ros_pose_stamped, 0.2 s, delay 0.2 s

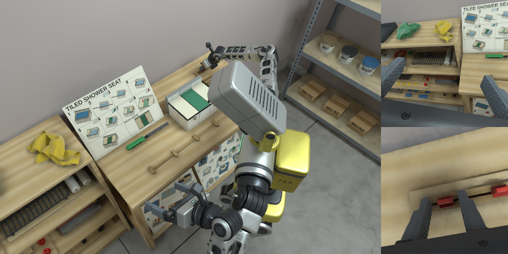R 406 -687 42, 47 -30 -83, -55 -84 0, 38. L 297 304 430, 89 -28 -37, -42 -81 -41, 110. Base. Camera 143 596 1196, 15 -57 -80, -96 -26 0
right_pose: {position: {x: 0.4063, y: -0.6869, z: 0.0421}, orientation: {x: 0.917, y: -0.273, z: 0.278, w: 0.083}}
right_gripper: {position: 0.0381}
left_pose: {position: {x: 0.2974, y: 0.3042, z: 0.4299}, orientation: {x: -0.769, y: 0.305, z: -0.561, w: 0.042}}
left_gripper: {position: 0.1100}
base: {forward: 0.0000, left: 0.0000, turn_left: 0.000}

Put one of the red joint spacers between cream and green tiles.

right_pose: {position: {x: 0.4063, y: -0.6867, z: 0.0357}, orientation: {x: 0.917, y: -0.273, z: 0.279, w: 0.083}}
left_pose: {position: {x: 0.2973, y: 0.3041, z: 0.4299}, orientation: {x: -0.769, y: 0.305, z: -0.561, w: 0.042}}
